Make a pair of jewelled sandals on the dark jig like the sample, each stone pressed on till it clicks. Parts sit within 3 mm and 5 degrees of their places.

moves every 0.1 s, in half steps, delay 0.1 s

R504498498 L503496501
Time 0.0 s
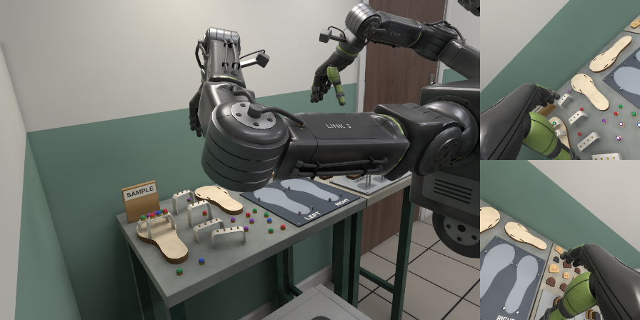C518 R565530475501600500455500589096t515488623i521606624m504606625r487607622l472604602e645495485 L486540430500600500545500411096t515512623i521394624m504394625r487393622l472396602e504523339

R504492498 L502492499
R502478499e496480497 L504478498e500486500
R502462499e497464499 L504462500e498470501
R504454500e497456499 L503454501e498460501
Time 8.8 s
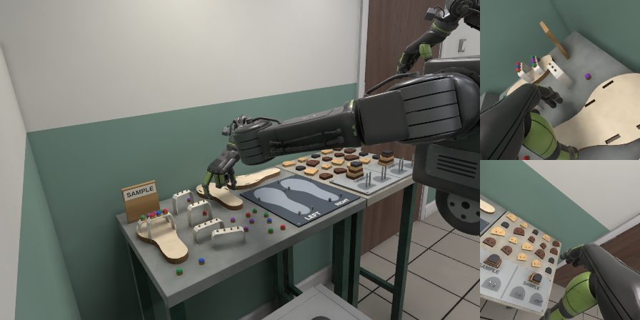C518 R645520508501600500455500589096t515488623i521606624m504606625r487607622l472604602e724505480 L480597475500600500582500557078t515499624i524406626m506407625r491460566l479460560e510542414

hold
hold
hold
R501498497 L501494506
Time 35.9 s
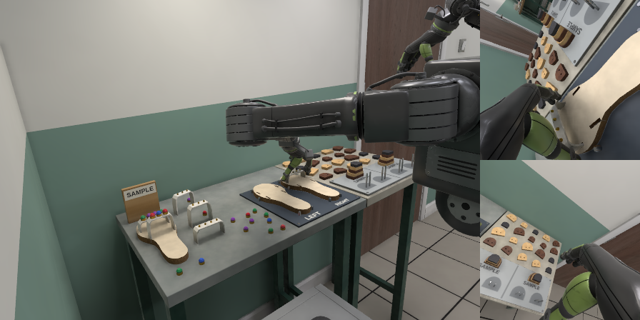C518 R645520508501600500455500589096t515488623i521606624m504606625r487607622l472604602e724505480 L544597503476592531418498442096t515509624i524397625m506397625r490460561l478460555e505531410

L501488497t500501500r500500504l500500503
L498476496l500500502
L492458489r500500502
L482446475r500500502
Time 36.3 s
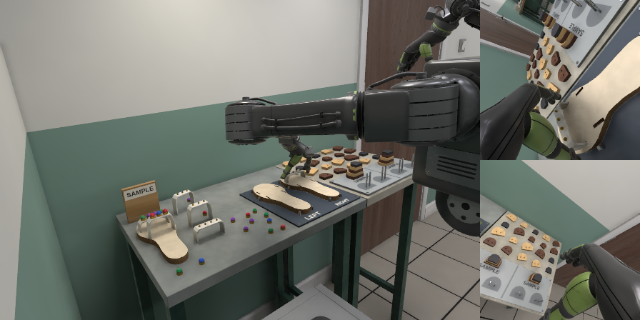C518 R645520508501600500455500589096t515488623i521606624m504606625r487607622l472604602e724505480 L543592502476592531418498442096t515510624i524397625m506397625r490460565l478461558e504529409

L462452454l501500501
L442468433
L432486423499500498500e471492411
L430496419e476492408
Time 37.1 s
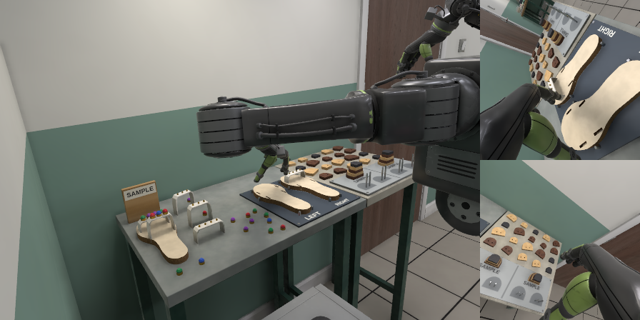C518 R645520507501600500455500589096t515488623i521606624m504606625r487607622l472604602e724505480 L517586472476592531418499442096t515510624i524397625m506397625r490460566l479461559e496526372

L431502421
L430502419
L430500419
L430500419
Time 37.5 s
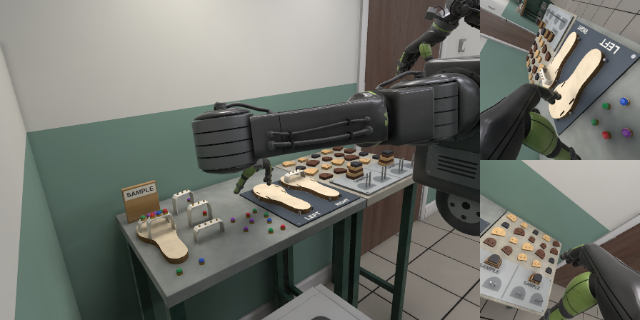C518 R645520507501600500455500589096t515488623i521606624m504606625r487607622l472604602e724505480 L501586454477592530419499442096t515510624i524397625m506397625r490460566l479461559e498526355

L431500421
L431502421499500498500
L432502423
L433502425
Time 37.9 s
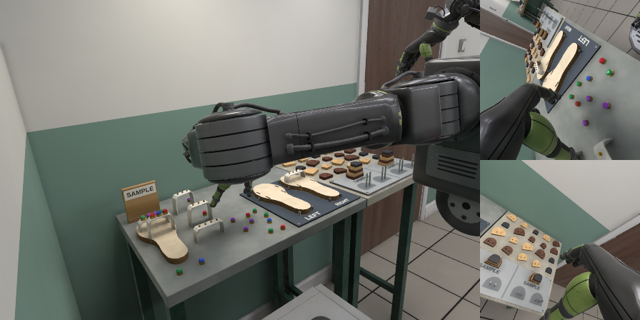C518 R645520507501600500455500589096t515488623i521606624m504606625r487607622l472604602e724505480 L486587436478593530419499442096t515510624i524397625m506397625r490460566l479461559e501524343

L443506435
L456510451
L475516470
L491518487
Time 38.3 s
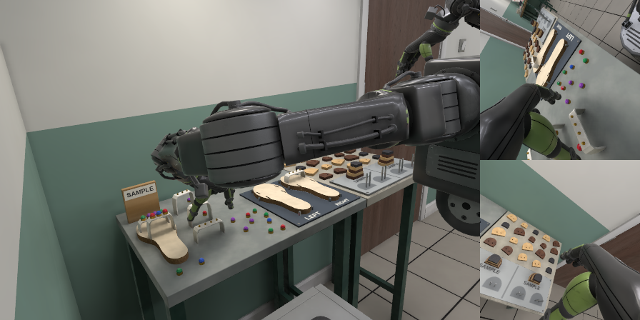C518 R645520507501600500455500589096t515488623i521606624m504606625r487607622l472604602e724505480 L476589425478593530418499442096t515510624i524397625m506397625r490460566l479461559e503524339

L499510498
hold
L503498501
hold
hold
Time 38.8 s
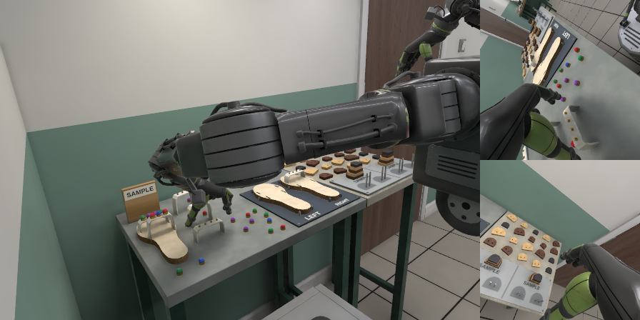C518 R645520507501600500455500589096t515488623i521606624m504606625r487607622l472604602e724505480 L475591424477593530418499442096t515510624i524397625m506397625r490460566l479461559e503524339

hold
L503498501
L505498502
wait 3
L498504501
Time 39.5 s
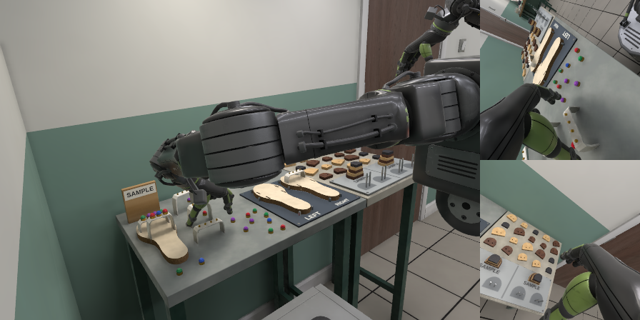C518 R645520507501600500455500589096t515488623i521606624m504606625r487607622l472604602e724505480 L476591424477593530418499442096t515510624i524397625m506397625r490460566l479461559e503524339

L496512502
L496524502
L496532500
L497528499
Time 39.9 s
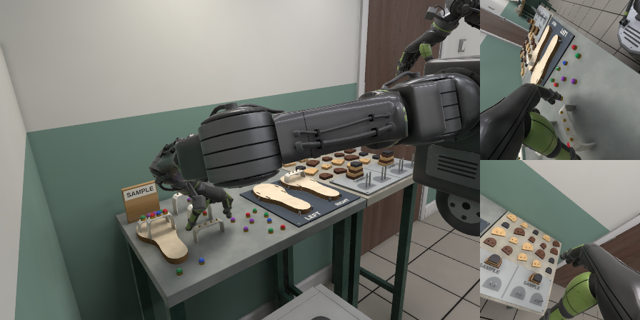C518 R645520507501600500455500589096t515488623i521606624m504606625r487607622l472604602e724505480 L475596425477593530418499442096t515510624i524397625m506397625r490460566l479461559e502525341

L502518499t500493501i500504501m500505500
L502510499
Li500504500
Lt500496500i500503500m500505500
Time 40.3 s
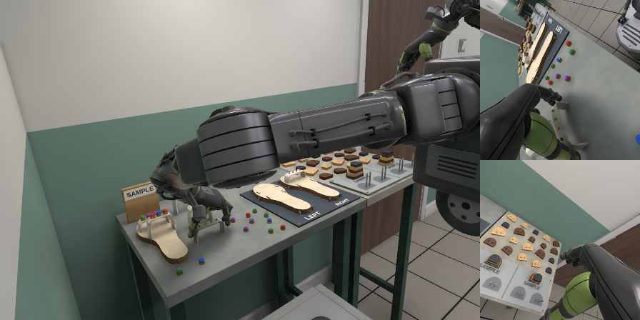C518 R645520507501600500455500589096t515488623i521606624m504606625r487607622l472604602e724505480 L474599425477593530418499442087t515503625i524401626m506401625r490460566l479461559e502525342

Lm500505500
Lt500497500i500503500m500505500
Lt500497500m500505500
Lt499501500i500503500m501500500
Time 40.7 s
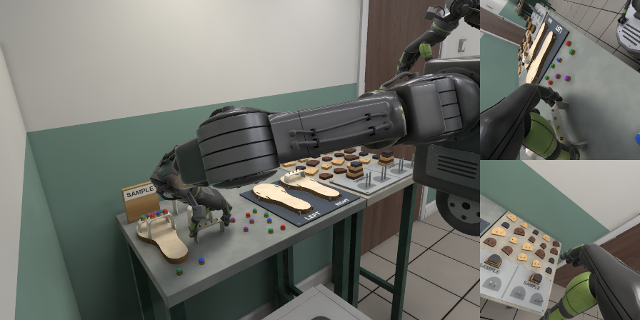C518 R645520507501600500455500589096t515488623i521606624m504606625r487607622l472604602e724505480 L474599425477593530418499442080t516501625i524404626m506406625r490460566l479461559e502525342

Li500503500m500499500
hold
Li500498500m500501500
L503488501t501492501i500501500m500504500r500500499
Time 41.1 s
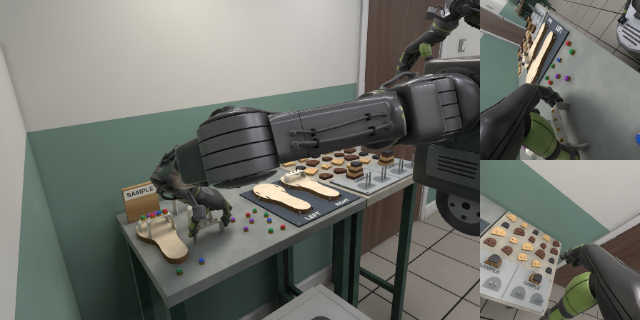C518 R645520507501600500455500589096t515488623i521606624m504606625r487607622l472604602e724505480 L474599425477593530418499442082t515503625i524406626m506405625r490460566l479461559e502525342

L504476503t501484501i499505500m500508499r500500497l500500497
L513462516t501480501i499509501m500509500
L526456532503500501500r500500497l501500497
L545466555504500503500t500483500i500509501m500510500r500500497l501499498
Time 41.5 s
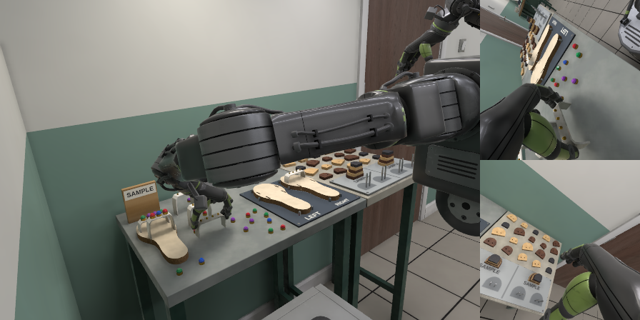C518 R645520507501600500455500589096t515488623i521606624m504606625r487607622l472604602e724505480 L477593428477592531418499442075t515497625i523406626m506408626r490460563l479461556e502524342

L560480575505500504500l501499498
L566490585506500503500m500510499r500500497l500500498
Re502500499 L566496585506500503500l500500498e484504547
L567496584505500504500r500499497l500500498e483502554
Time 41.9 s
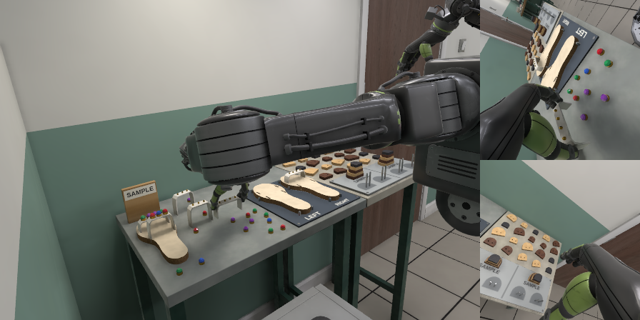C518 R645520507501600500455500589096t515488623i521606624m504606625r487607622l472604602e724505480 L490590446475591534419499442075t515498625i524407626m506409626r490460560l479460554e499526349

L566494587507500505500e484504560
L567498584506500503500t500482500r500499498l500499498e486506564
L567494584506500503500e488502572
L566494583506500503500r500499498
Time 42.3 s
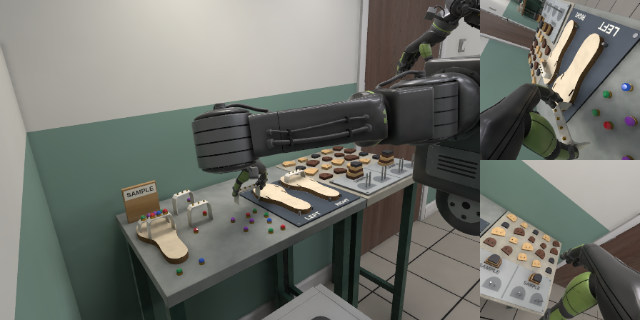C518 R645520507501600500455500589096t515488623i521606624m504606625r487607622l472604602e724505480 L505590466472588538419499442075t515498625i524407626m506409626r490459558l478459552e496527364

L564496582506500503500
L554500569506500503500
L544506554r499499499l500499500
L526512532504498503500
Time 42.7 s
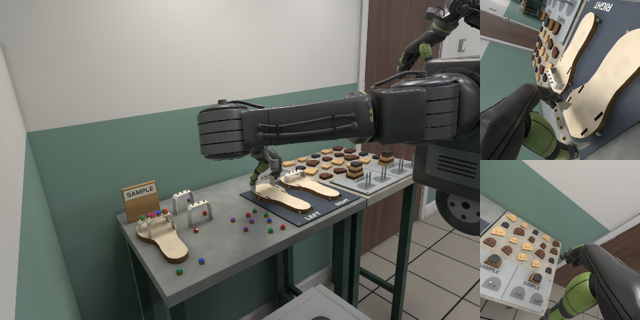C518 R645520508501600500455500589096t515488623i521606624m504606625r487607622l472604602e724505480 L516590482470586541419499442075t515498625i524407626m506409626r490458556l478459551e496527379

L511516512
L502512499500500500500
hold
hold
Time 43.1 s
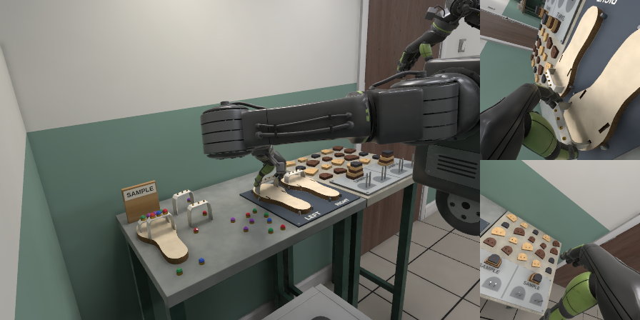C518 R645520507501600500455500589096t515488623i521606624m504606625r487607622l472604602e724505480 L518593484469586541419499441075t515498625i524407626m506409625r489457556l478458551e496528382

hold
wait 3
L498496496
hold
hold
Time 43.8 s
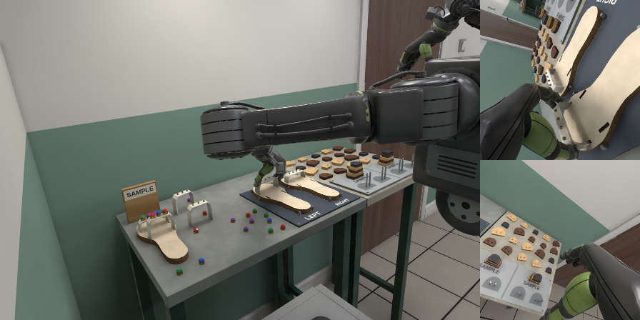C518 R645520508501600500455500589096t515488623i521606624m504606625r487607622l472604602e724505480 L518593484469586541419499441075t515498625i524407626m506408625r489457556l478458551e496528382

hold
hold
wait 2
L501496497
L503494496500498500500
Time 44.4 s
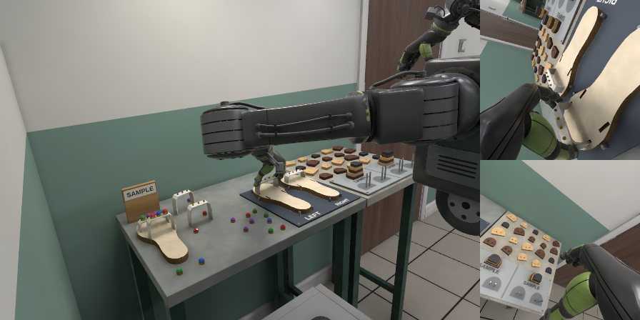C518 R645520508501600500455500589096t515488623i521606624m504606625r487607622l472604602e724505480 L518593484469586541419499441075t515498625i524407626m506408625r489457556l478458551e496528381

L503496496
L501500497
L502502499
L502504499
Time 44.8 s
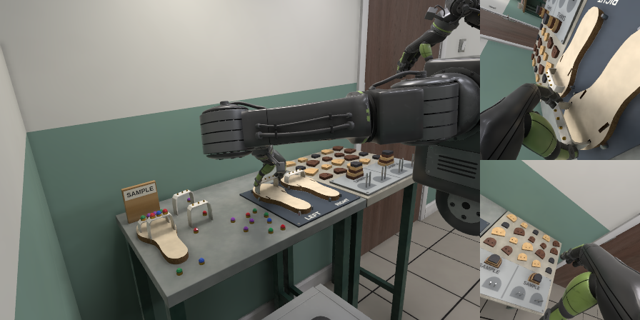C518 R645520507501600500455500589096t515488623i521606624m504606625r487607622l472604602e724505480 L518592483469586541419499441075t515498625i524407626m506409625r489457556l478458551e496528381

L503504496
L503504496497500499500
L500504500488500495500
L496506505480500488500
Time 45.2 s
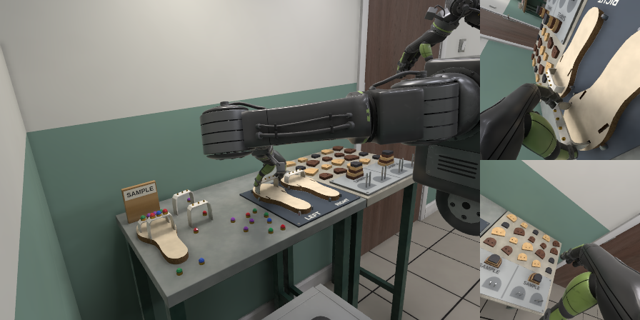C518 R645520507501600500455500589096t515488623i521606624m504606625r487607622l472604602e724505480 L518593484470587538420499440075t514498625i523407626m506409625r489457556l478458551e496528382

L496508505480500488500
L499510503486500491500
hold
L501508497t503482500r500499500
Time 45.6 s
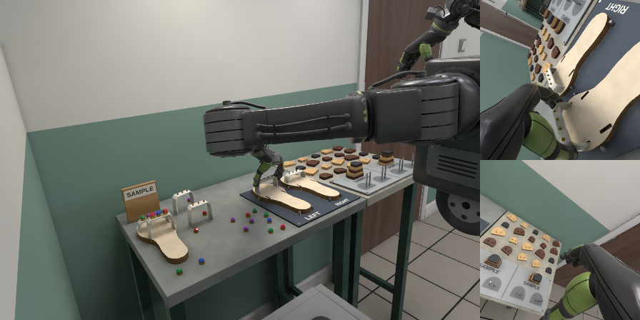C518 R645520507501600500455500589096t515488623i521606624m504606625r487607622l472604602e724505480 L517593485477592530420499440075t514499625i523408626m506409625r489457556l478458551e497529386

L501508497497502499500
hold
hold
L502502495
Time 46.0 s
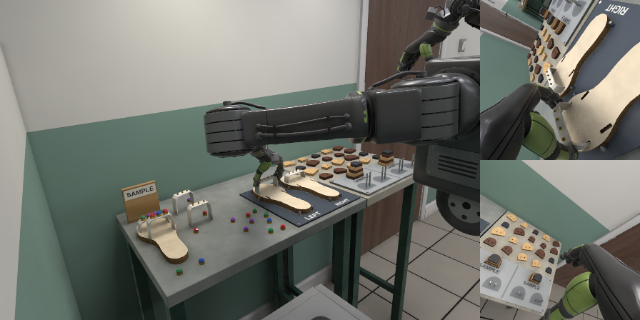C518 R645520507501600500455500589096t515488623i521606624m504606625r487607622l472604602e724505480 L517593485477593530420500441075t514499625i523408626m506409625r490457556l478458551e497529386

L502494495499500503500
L503494494509500509500e497488486
L507494492521498514500
L509494491521500514500
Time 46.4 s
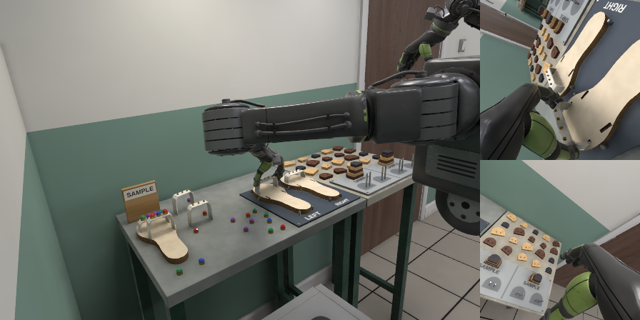C518 R645520508501600500455501589096t515488623i521606624m504606625r487607622l472604602e724505480 L518592484472589536420499440075t516498625i524407626m506409625r490457556l478458551e496527383

L507494492514500509500
L503496496507500505500
hold
L502498499t499482500
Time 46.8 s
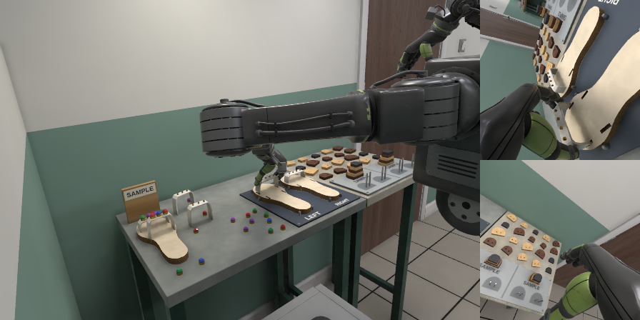C518 R645520507501600500455500589096t515488623i521606624m504606625r487607622l472604602e724505480 L518592483467585542420499440075t516498625i524407626m506409625r490457556l478458551e496527381

hold
hold
hold
hold
hold
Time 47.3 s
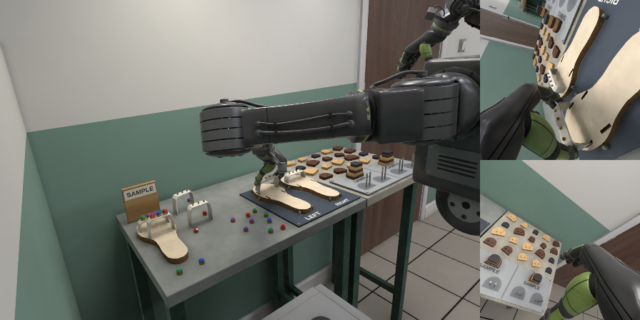C518 R645520507501600500455500589096t515488623i521606624m504606625r487607622l472604602e724505480 L518591483468585542420499440075t515498625i524407626m506409625r490457556l478458551e496527381

L500500500499500498500
L500502500500500496500
L502504499
L501504497
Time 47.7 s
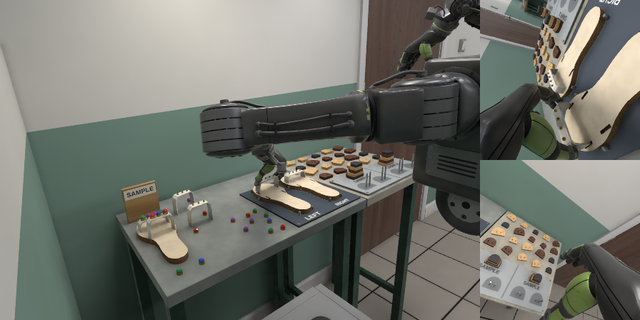C518 R645520508501600500455500589096t515488623i521606624m504606625r487607622l472604602e724505480 L518592484469585542420501440075t515498625i524407626m506409625r490457556l478458551e496528381

L501502497
L501502497
L503502496
L503500496497500499500
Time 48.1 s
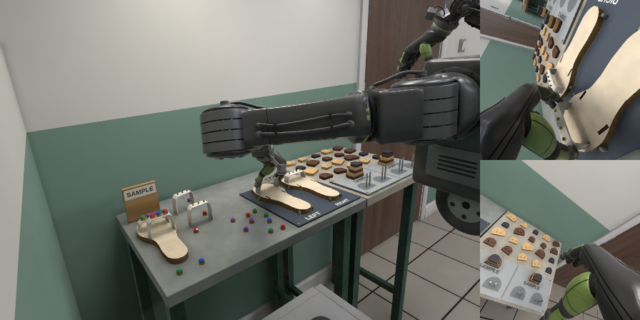C518 R645520507501600500455500589096t515488623i521606624m504606625r487607622l472604602e724505480 L518593483469585542420501440075t515498625i524407626m506409625r490457556l478458551e496528381

L498500501490500494500t502482500
L494500506482500487500
L495502507482500487500
L496502505488500490500
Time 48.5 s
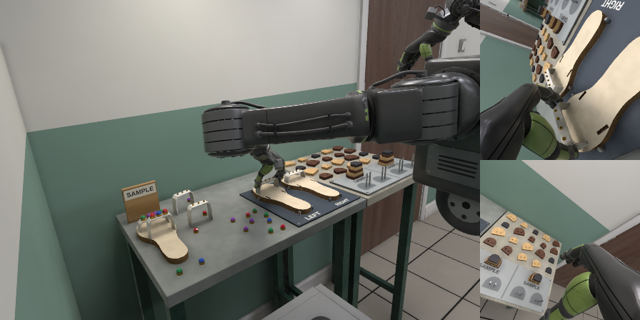C518 R645520508501600500455500589096t515488623i521606624m504606625r487607622l472604602e724505480 L518594484476591533420500440075t515498625i524407626m506409625r490457556l478458551e497529385

L498500501
hold
hold
hold
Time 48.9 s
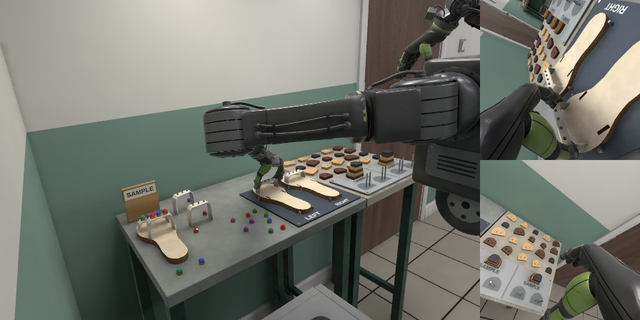C518 R645520507501600500455500589096t515488623i521606624m504606625r487607622l472604602e724505480 L517594484478592531420501440075t516498625i524407626m506409625r490457556l478458551e497529386

L502500499
L503504501t500486501i500506501m500506500
L503506501t500495500i500502500m500502500
Lt500501500i500499500m500499500
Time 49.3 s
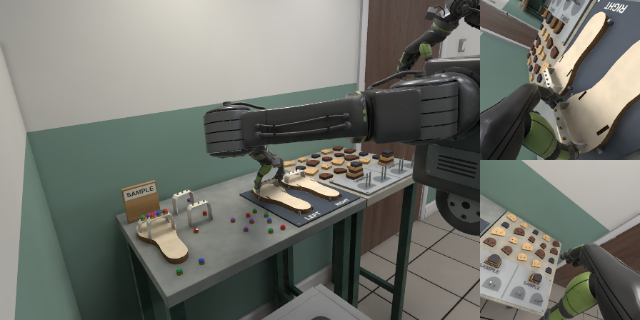C518 R645520507501600500455500589096t515488623i521606624m504606625r487607622l472604602e724505480 L518595485477592531420500440076t515499625i524407626m506409625r490457556l478458551e497529387

L501500497t500503500i500497500m500497500
Lt500505500i500495500m500495500
Lt500509499i500491499m500488500r500502503l501502503
Li500494500m500491500r500501503l500501503
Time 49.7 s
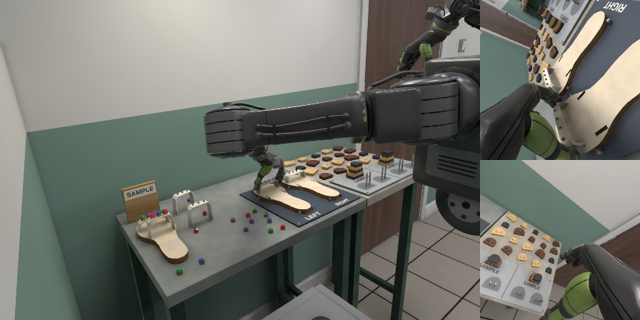C518 R645520508501600500455500589096t515488623i521606624m504606625r487607622l472604602e724505480 L518596485477592531420500440088t515505624i524401626m506402626r490457557l478458552e497530386

Lr500502506l501502505
Lt500495501i499505500m500504500r500502508l501502506
L500488500t500494501i500503500
L499476498i500500499m500505500
